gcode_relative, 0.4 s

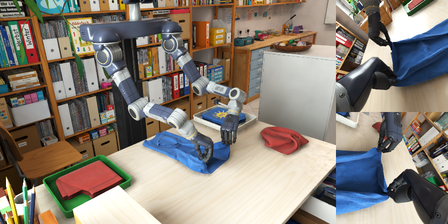R 567 -72 79, 0 0 -100, 59 81 0, 0, tips 16 40 124, 22 50 126, 2 46 125, -13 47 121, -28 49 109. L 555 109 78, 0 0 -100, -29 96 0, 0, tips 15 -39 125, 22 -52 126, 3 -50 125, -13 -47 121, -28 -49 109. Base. Camera 1213 -836 717, -69 61 -38, 67 74 -5

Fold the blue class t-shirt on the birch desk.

T1 G91 G1 X2.1 Y0.4 Z-1.2 A0.0 B0.1 C-0.1 S0.0
T2 G91 G1 X2.7 Y0.1 Z-1.2 A0.0 B0.2 C-0.1 S0.1
M100 (base) -1.1 0.3 0.0
